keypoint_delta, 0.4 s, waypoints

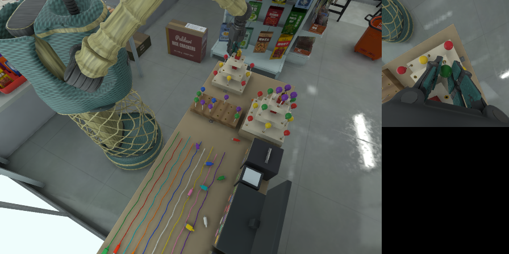R 268 713 972, -2 100 3, 95 1 32, 24. Base. Camera 1704, 2 86 51, 100 -2 0

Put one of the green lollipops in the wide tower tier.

R500501500490499497511499504 B500500500
